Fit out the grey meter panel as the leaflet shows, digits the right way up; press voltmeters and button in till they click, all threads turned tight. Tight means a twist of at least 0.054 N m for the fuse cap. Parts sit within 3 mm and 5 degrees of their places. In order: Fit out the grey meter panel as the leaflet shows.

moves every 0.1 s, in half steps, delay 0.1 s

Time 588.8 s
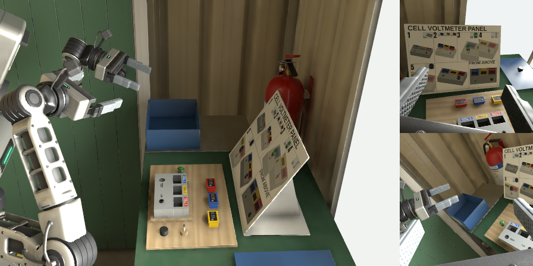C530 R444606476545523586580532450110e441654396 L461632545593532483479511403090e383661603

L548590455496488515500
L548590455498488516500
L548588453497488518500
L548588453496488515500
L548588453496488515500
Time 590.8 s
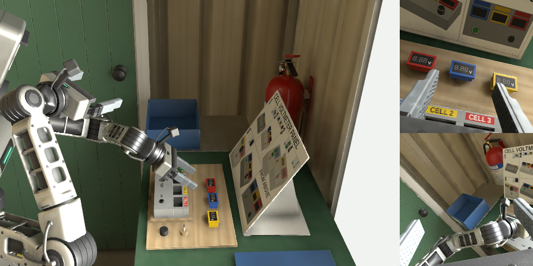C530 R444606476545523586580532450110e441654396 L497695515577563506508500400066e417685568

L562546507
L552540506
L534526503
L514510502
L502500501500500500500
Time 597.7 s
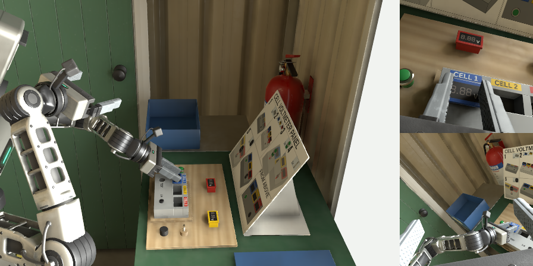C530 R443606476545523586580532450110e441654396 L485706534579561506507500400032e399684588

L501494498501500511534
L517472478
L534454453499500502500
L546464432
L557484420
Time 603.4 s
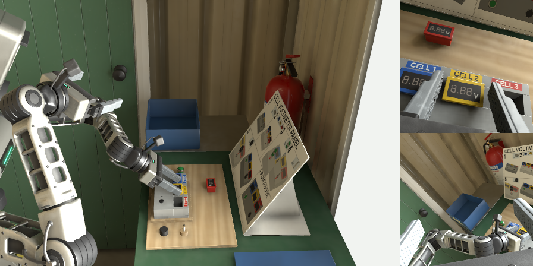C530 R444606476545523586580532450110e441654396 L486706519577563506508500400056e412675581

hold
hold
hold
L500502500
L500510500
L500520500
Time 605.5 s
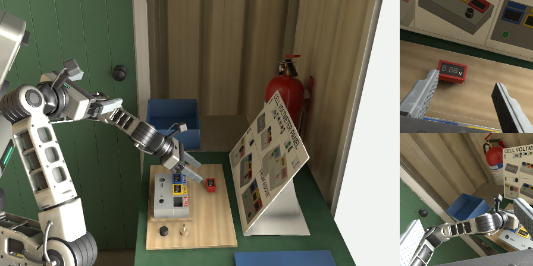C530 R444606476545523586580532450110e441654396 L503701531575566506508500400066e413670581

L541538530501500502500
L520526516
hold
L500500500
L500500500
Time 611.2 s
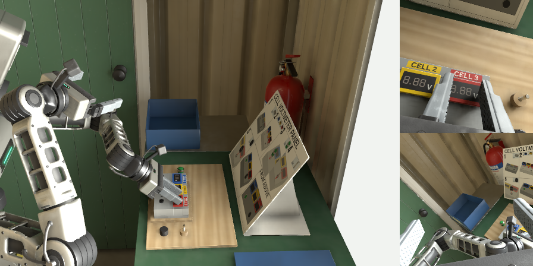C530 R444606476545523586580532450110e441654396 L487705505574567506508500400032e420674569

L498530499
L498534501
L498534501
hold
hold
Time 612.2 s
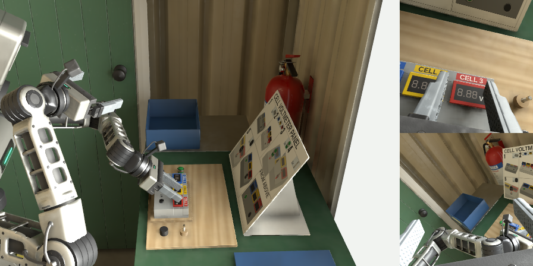C530 R444606476545523586580533450110e441654396 L487704508575566505507500400044e419674571

L494486602500516494500
L495498609500516494500
L497500609500516494500
L495508607500516494500
L496516605500516494500
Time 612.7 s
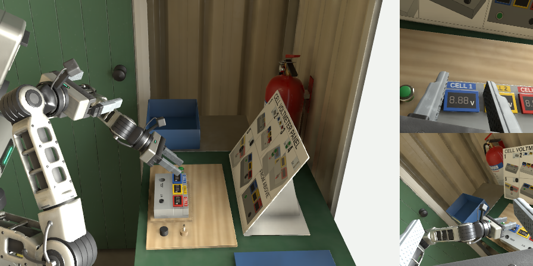C530 R444606476545523586580532450110e441654396 L486699537578562493492499400044e399669594

L496528590500514494500e425484539
L497534570500512494500
L498524539501508496500
hold
hold
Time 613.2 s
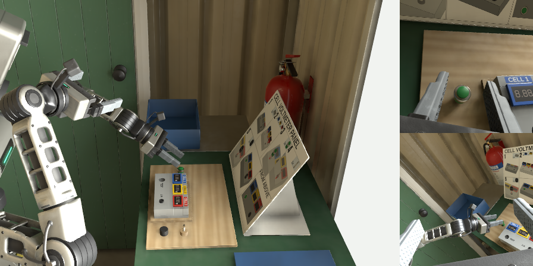C530 R444606476545523586580532450110e441654396 L485705555580559485482500402044e382667603

hold
L507518498500500500497
L511534497
L509540496499500502500
L505532497
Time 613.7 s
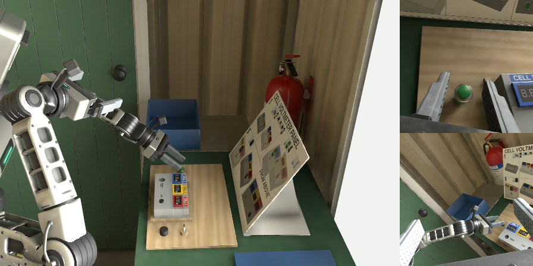C530 R444606476545523586580532450110e441654396 L486709554580559485481500402041e383668602

L500520500
hold
hold
L500500500500500500475
hold
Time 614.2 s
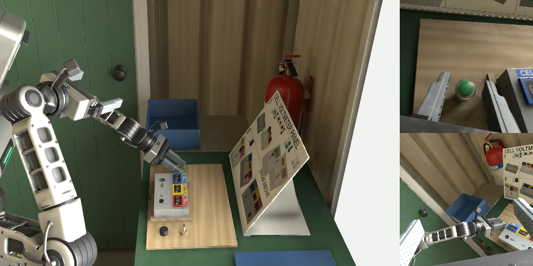C530 R444606476545523586580532450110e441654396 L487713554579559485481500402040e384670602

L500500500
hold
L500496500
L500476500
L499452498500500500490
L493434490
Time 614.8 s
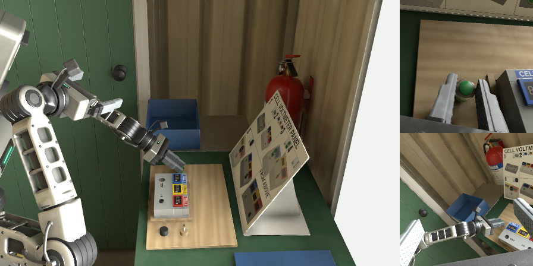C530 R444606476545523586580532450110e441654396 L487713554579559485481500402024e383670602

L486430477
L472452453
L459482431e514496495
L453498423
L454502425
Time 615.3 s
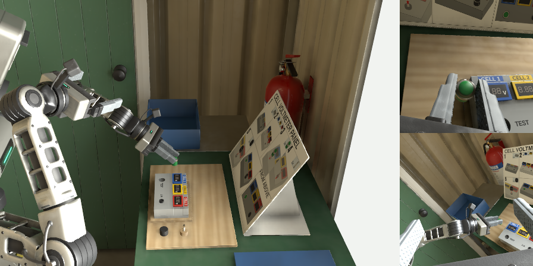C530 R444606476545523586580532450110e441654396 L482699547579559485481500402024e384666602

L464516442
L479524463
L490518483
L497506495
hold
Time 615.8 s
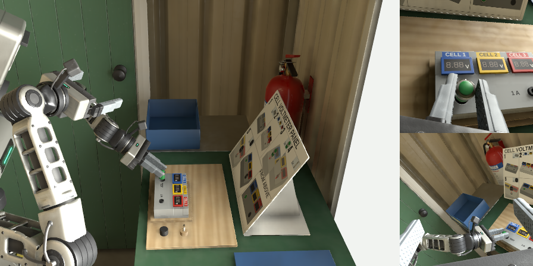C530 R444606476545523586580532450110e441654396 L473702532579559485482500402024e389670600

hold
L502504501
L502508501
L500510500
L499510502
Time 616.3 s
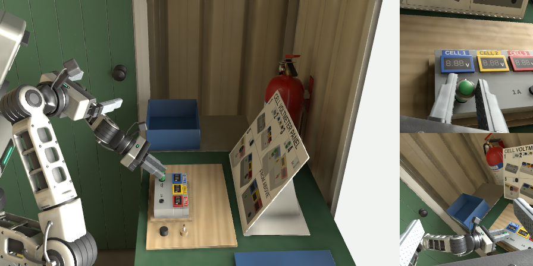C530 R444606476545523586580532450110e441654396 L473703532579559485481500402024e389670599

L500518500
L500524500
L500518500
hold
hold
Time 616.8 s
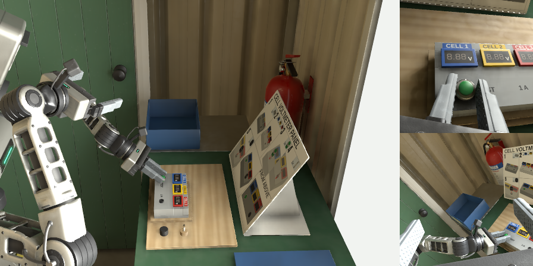C530 R444606476545523586580532450110e441654396 L473707532579559485481500402024e388672599

L500500500500500500510
L500500500500500500508
hold
hold
L500498500
L498488499
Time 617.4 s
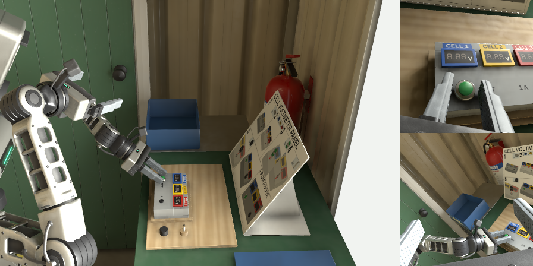C530 R444606476545523586580532450110e441654396 L473707532579559485481500402032e388672599

L498478499
L500482500
hold
hold
L500500500500500500475
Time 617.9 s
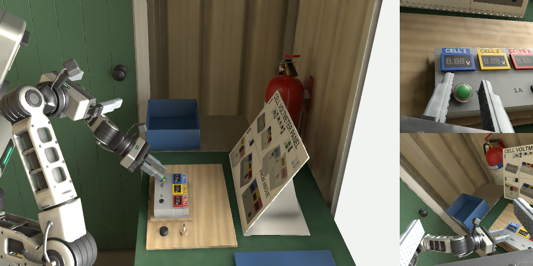C530 R444606476545523586580532450110e441654396 L473704532579559485481500402032e388671600

hold
hold
hold
hold
L500508500
L500516500
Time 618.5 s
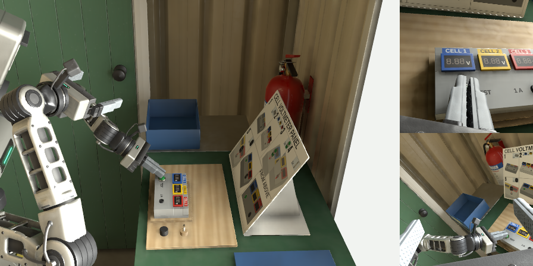C530 R444606476545523586580532450110e441654396 L473704532579559485481500402003e388671600

L500518500
L498520501
L499520502
hold
hold
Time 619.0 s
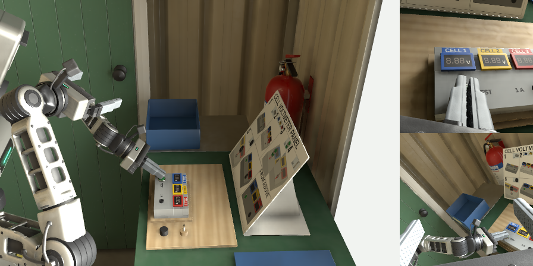C530 R443606476545523586580532450110e441654396 L473705532581557485481500402003e388672599

L498520501
L498518501
L498506501
L501492496500500506527
L512474470501502504500e535488485
L523460438500506500500e560490469
L531474411500512500500e575500454
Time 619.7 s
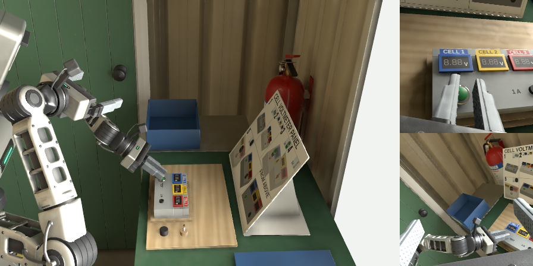C530 R444606476545523586580532450110e441654396 L474703529579559484481500402030e391671598

L539490399500516500500e581508439
L540498393500516500500e579510433
L540500393500516500500
L538504392500516500500
L537510396500516500500
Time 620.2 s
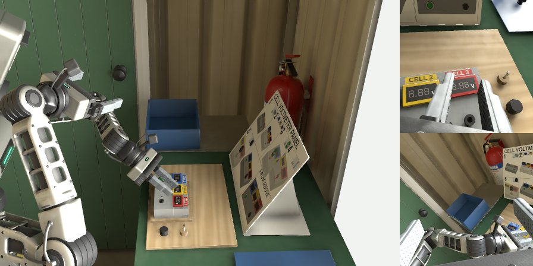C530 R444606476545523586580532450110e441654396 L484699503576559474468500405030e411672582

L533522410500516500500
L526528428499514498500e529508448
L515520461e514506473
hold
L500502500
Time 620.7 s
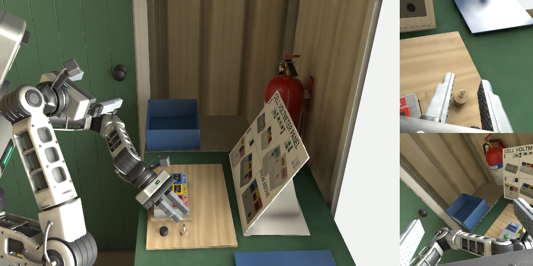C530 R444606476545523586580532450110e441654396 L491704482573559465457500410030e421675567

hold
L500504500500500500488
L504516499
L507528498
L505532497
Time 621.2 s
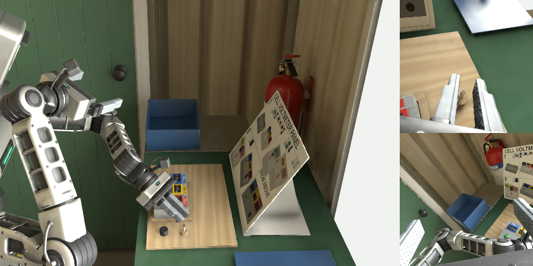C530 R444606476545523586580532450110e441654396 L492705482573558465457500410018e421676567

L502528499
L502516501
hold
hold
L500500500499500502482
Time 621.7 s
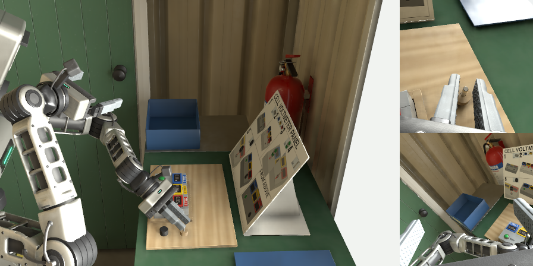C530 R444606476545523586580532450110e441654396 L493711482573558465457500410018e420679566

hold
hold
hold
hold
hold
L500476500
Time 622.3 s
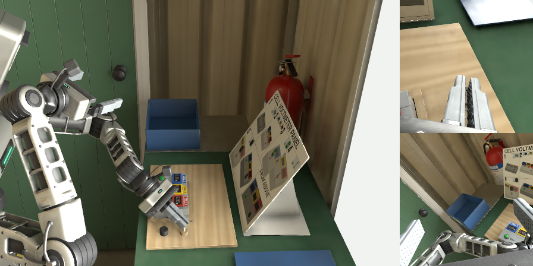C530 R444606476545523586580532450110e441654396 L493711482573559465457499410005e420679566

L498452501
L490434514
L477434529
L461454549e477468552
L449480563
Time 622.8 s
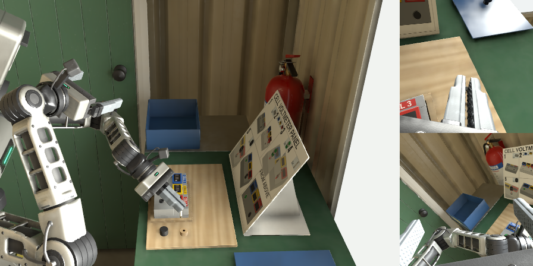C530 R444606476545523586580532450110e441654396 L489697486573559465457499410005e420673569

L445496572
L445504570
L458512555
L471518538
L484514519
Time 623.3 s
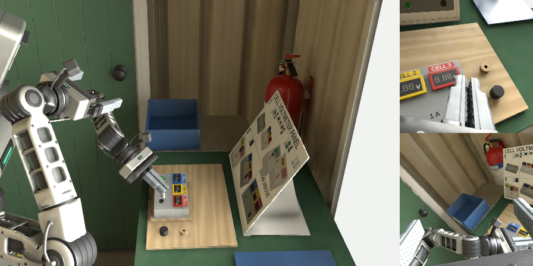C530 R444606476545523586580532450110e441654396 L477697501573559465457499410005e407671586

hold
hold
hold
L499502502
L499504502
L499508502
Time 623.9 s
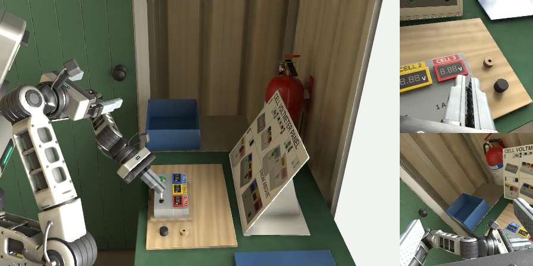C530 R444606476545523586580532450110e441654396 L475699504573559465457499410005e405672589

L499510502
L499512502
L500512500
L500512500
L500512500
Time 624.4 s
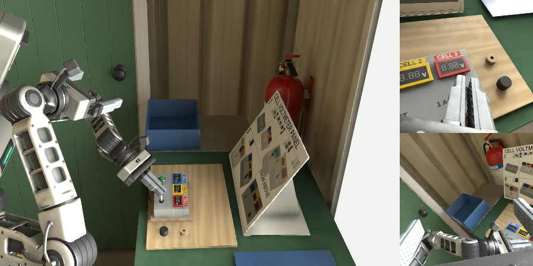C530 R444606476545523586580532450110e441654396 L475701504573559465457499410005e404673589

L500512500
L500512500
L500512500
L500512500e500498500
L500510500500500500519
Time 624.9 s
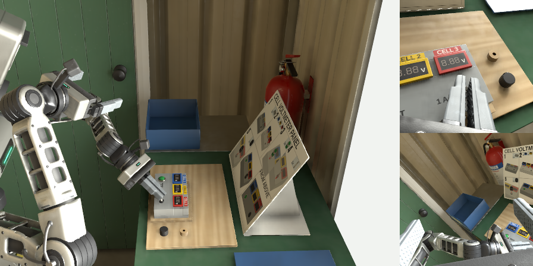C530 R444606476545523586580532450110e441654396 L475704504573559465457499410005e404675589

L500506500
hold
hold
hold
hold
L501480496487486515516
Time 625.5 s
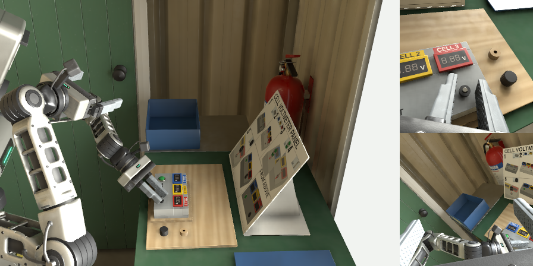C530 R444606476545523586580532450110e441654396 L475706504573559465457499410024e403675589

L503464490474470532500
L503464480467456545500
L501474473463446552500
L502484469464440554500e553490442
L503492466467436553500
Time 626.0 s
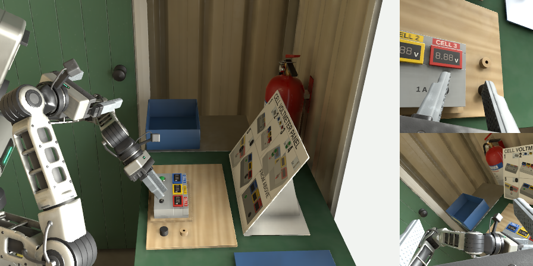C530 R444606476545523586580532450110e441654396 L475699500561574471497466406040e411673581

L504500464470432550500
L503504466474430549500
L503510468479428546500
L503516468481424545500
L502520469486422542500
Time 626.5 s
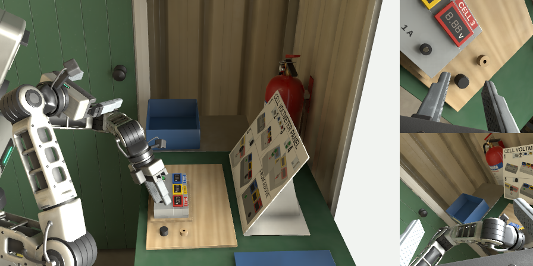C530 R444606476545523586580532450110e441654396 L476700491537591483568461438040e423672563

L503524474491420541500
L503526476494420536500
L502528478499418535500
L501530480503418534500
L503528482508422529500
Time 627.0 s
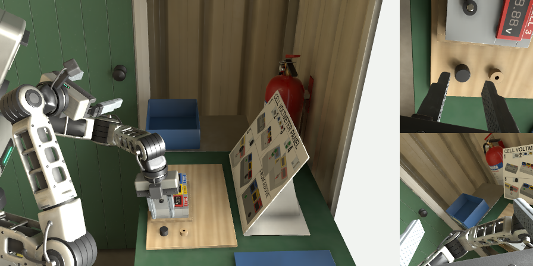C530 R444606476545523586580532450110e441654396 L477707484510599495599490506040e429673544

L501518490507450519500
hold
hold
hold
L502518499
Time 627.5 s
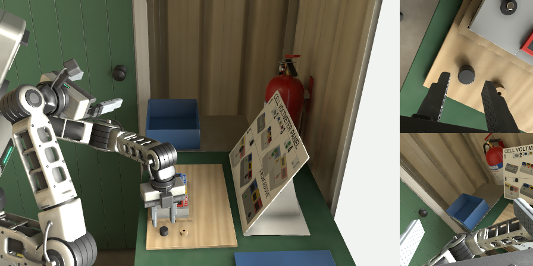C530 R444606476545523586580532450110e441654396 L477710482499600500594501535040e430672534

L502536499
L501540498
L500532500
L500520500499500498500
hold
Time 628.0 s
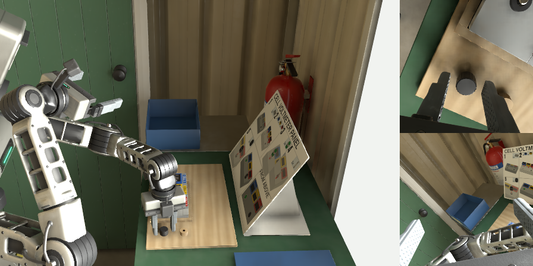C530 R444606476545523586580532450110e441654396 L477717482500600500594500535040e429675534

L500500500500500500500
L502500501500500500475
L500500500500500500500
L500500500
hold
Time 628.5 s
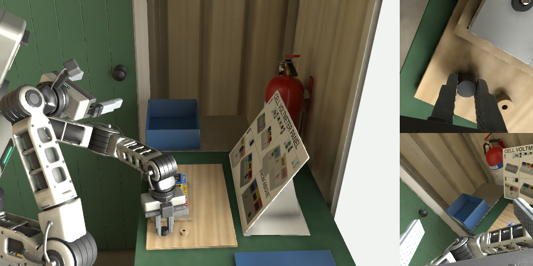C530 R444606476545523586580532450110e441654396 L477718482500600500594500535022e429676534

L500494500
L500470500
L499444504500500500490
L496430524
L492432550
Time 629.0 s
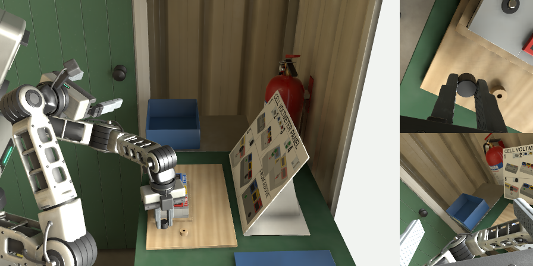C530 R444606476545523586580532450110e441654396 L477710482500600500594500534022e430673534

L489456578e498476576
L485486593e490476597
L487508584e485488583
L490516559
L493514531
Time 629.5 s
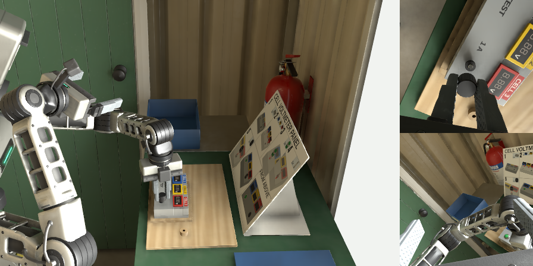C530 R444606476545523586580532450110e441654396 L474703502501600500594500535022e428667553

hold
hold
hold
L500504500
L500510500
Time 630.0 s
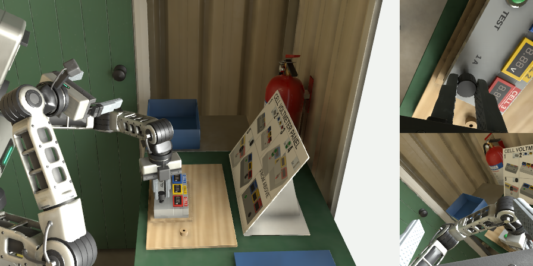C530 R444606476545523586580532450110e441654396 L474705505500600500594500535022e427668557

L500512500
L500512500500508500500
L500508500500548500500
L502504501500594500500e502474509
L502502501500616500500
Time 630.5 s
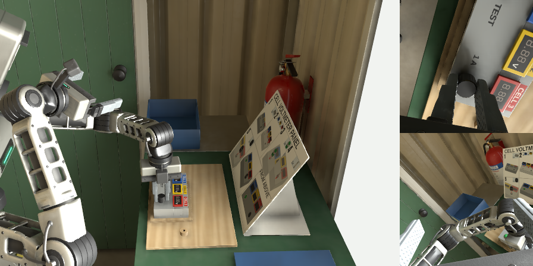C530 R444606476545523586580532450110e441654396 L473707505500600500598500521022e427669557

L502502501500620500500
L502502501500620500500
L502502501500620500500
L502502501500620500500
L502502501501620498500
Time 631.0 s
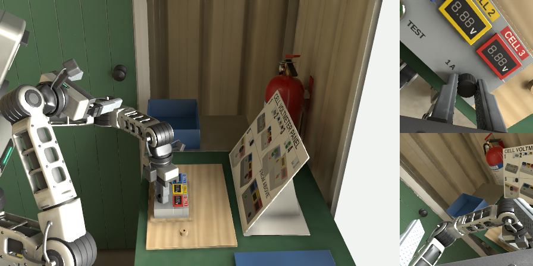C530 R444606476545523586580532450110e441654396 L474707505500600500555500417022e427664559

L502502501501620498500
L502502499500622500500
L502502499500622500500
L502502499501620498500
L501502498501620498500
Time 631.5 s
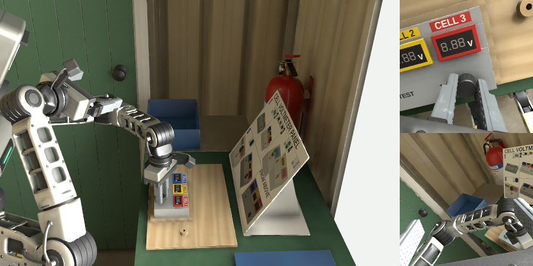C530 R444606476545523586580532450110e441654396 L474707505500600500450499413022e427662559

L501502498501622498500
L501502498501622498500
L501502498501620498500
L501502498501620498500
L501502498500622500500
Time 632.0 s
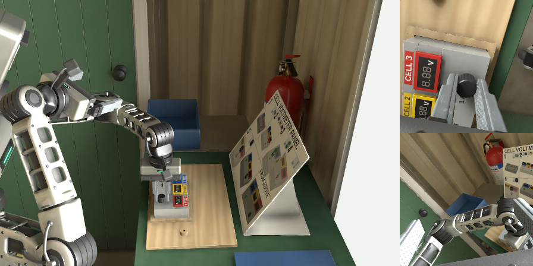C530 R444606476545523586580532450110e441654396 L474707505500600500400500506022e427660559

L501502498500622500500
L499502498501620498500
L498502499500620500500
L498502499500622500500
L498502499500622500500
